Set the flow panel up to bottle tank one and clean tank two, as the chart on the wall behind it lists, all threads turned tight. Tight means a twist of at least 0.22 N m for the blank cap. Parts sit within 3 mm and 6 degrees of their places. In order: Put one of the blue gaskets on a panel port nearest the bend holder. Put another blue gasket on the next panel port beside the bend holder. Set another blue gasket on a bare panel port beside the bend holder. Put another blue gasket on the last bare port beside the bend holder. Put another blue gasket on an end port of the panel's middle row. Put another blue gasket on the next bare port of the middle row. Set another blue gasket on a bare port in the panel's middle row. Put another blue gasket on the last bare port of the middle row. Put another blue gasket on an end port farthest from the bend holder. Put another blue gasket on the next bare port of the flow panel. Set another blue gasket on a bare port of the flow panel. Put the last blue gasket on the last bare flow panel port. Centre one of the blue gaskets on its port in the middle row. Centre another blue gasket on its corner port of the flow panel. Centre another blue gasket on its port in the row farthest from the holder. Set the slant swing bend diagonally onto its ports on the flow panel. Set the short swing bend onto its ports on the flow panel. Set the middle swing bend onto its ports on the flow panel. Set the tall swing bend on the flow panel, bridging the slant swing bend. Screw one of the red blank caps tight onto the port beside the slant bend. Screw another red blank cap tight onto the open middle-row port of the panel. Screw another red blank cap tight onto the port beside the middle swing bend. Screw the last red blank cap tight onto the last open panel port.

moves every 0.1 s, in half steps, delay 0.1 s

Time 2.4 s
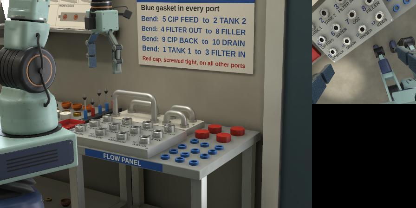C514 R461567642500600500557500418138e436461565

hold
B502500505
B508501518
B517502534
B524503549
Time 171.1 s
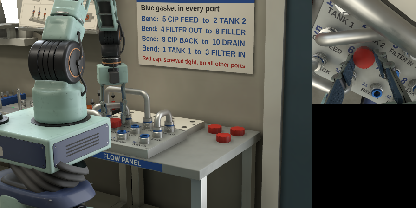C514 R464613675500600500599500514046e457476619

R500502500500604500500
R500502500500604500500
R500502500498604499500
R501502498498606499500
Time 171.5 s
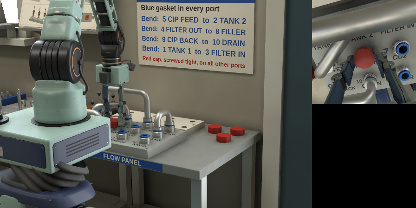C514 R464614675500600500579500439046e450476620

R501502498499606498500
R501502498499606498500
R501502498499604498500
R501502498498604499500
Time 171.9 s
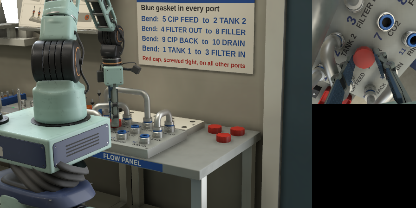C514 R464614675500600501510501401046e443476622

R500502500498606499500
R500502500498604499500
R500504500498604499500
R500504500498604499500
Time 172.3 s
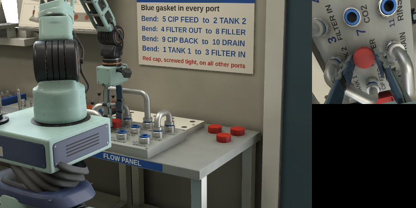C514 R463614675500600501429500429046e434478624

R500504500498606499500
R500504500498604499500
R500504500498604499500
R500504500498604499500
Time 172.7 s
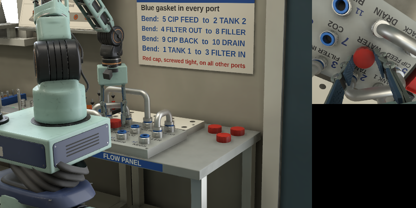C514 R463614675500600500400500502046e425481626

R500504500498598499500
R500504500500562500500
R500502500500524500500
hold
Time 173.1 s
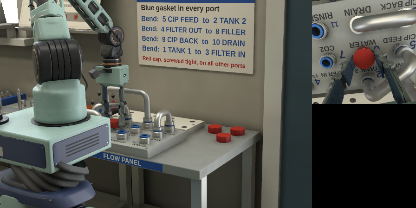C514 R463614675500600500411499546045e421483628

R500502500
R500502500501502498510
R500502500501502498506
hold
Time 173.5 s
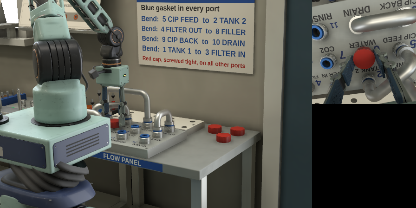C514 R463614675500600500412500547052e421484628

hold
R500498500
R500486500
R500470500500500500506
R500442500
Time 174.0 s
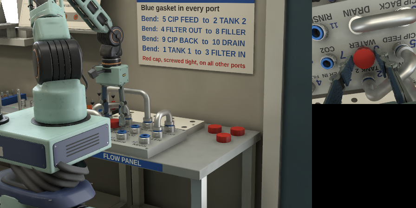C514 R463613675500600500412500547051e420483627

R500420500e481474462
R506404500499494502500e480476459
R516404502498484501500
R544418505498460499500
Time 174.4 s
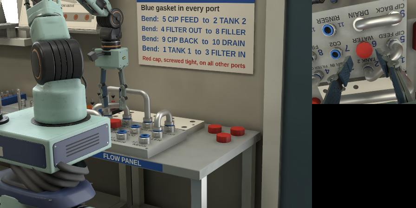C514 R464594675500600501410499544057e418476617

R570440508500434500500
R586466510499418502500
R593484510500410500500
R594500510500406500500
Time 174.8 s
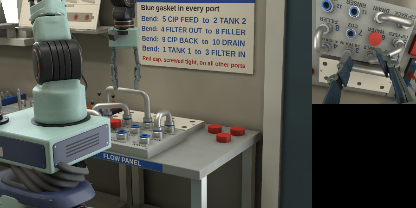C514 R477583676500600500400500503057e427473616

R596508511500404500500
R598516512502404501500
R596522511502404501500
R594526510502404501500
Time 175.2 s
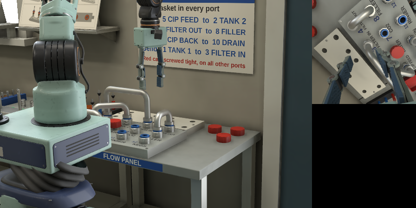C514 R501585679499600500429499430057e447478624

R590530511502404501500
R591536509502402499500
R590540511502402499500
R588542511502404501500
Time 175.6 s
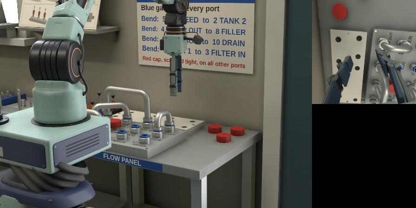C514 R522592681500600499495499400057e465487628

R584546510502406501500
R582552509502404499500
R576558510502406499500
R568566508502420499500
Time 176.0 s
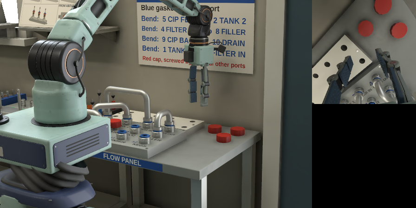C514 R538601683499600499555500416057e478496629

R558568507502442499500
R534556505502468499500
R514540504
R501518502
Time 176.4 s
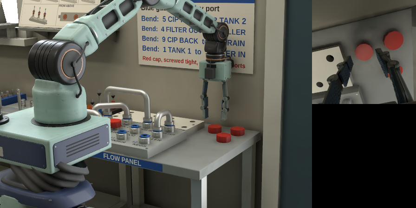C514 R550615684499600500586500449057e491510630

hold
hold
R500500500
R500502500
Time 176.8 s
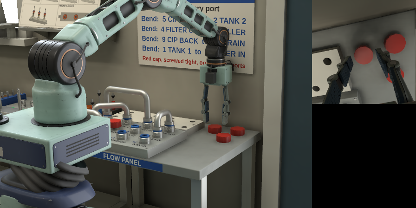C514 R551617684500600500586500449057e491511631

R498514499
R497528497
R496532499
R500528500
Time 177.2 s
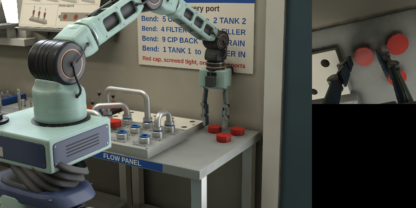C514 R550622684500600500586500449057e491513632

R500516500
R500508500500500500460
R500502500500500500460
R500502500500500500460
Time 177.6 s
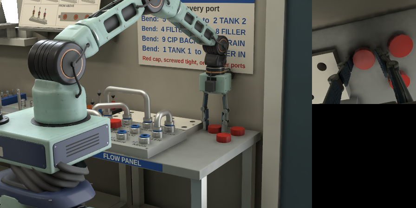C514 R550625684500600500586500449051e492514632

R500500500500500500460
R500500500500500500490
R498488499500500500490
R496470499500498500490
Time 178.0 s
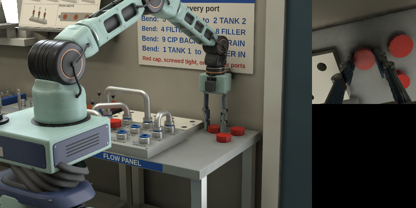C514 R550625684500600500586500449045e492514632

R479444492500484500500
R460426487500464500500
R445422481500436500500
R435426479498410501500
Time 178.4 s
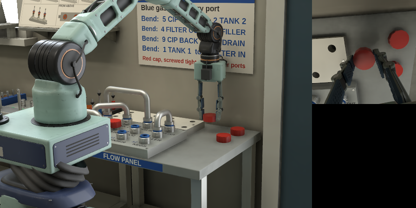C514 R544612682501600501595500468045e488504629

R431432478498402501500
R428436477498400501500
R424440476499398502500
R420444475499396502500
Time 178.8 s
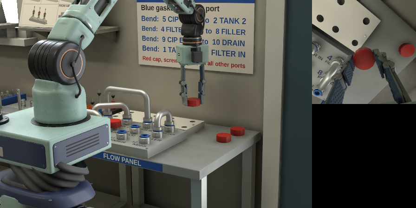C514 R529597677501600500591499540045e481487618

R418452472498400501500e461448452
R414458473498400501500
R410464472499398502500
R409474470499398502500
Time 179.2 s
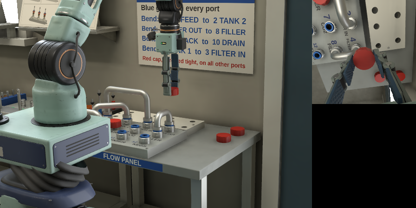C514 R510587671501600500537499593045e472474607

R409494470499400502500
R410516472498400501500
R422544475498398501500
R439566480499400502500
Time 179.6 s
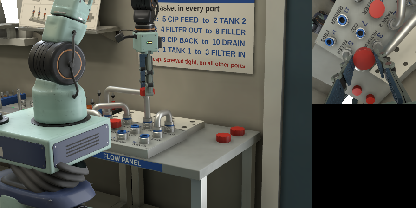C514 R490587665501600500462500592045e465468597

R460582487501416502500
R475590491501432502500
R488572497500460500500
R496544501
